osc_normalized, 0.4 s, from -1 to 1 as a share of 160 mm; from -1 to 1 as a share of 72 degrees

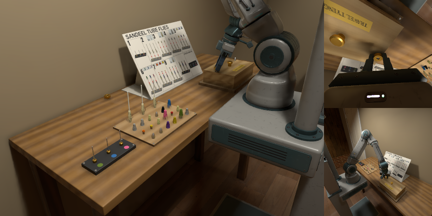R 357 -238 97, 30 16 -94, -49 87 -1, 27. Base. Camera -131 836 480, 54 -71 -46, -80 -60 -3

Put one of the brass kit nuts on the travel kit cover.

[-0.009, 0.018, -0.002, -0.002, -0.007, -0.606, 0.24, 0.000, 0.000, 0.000]
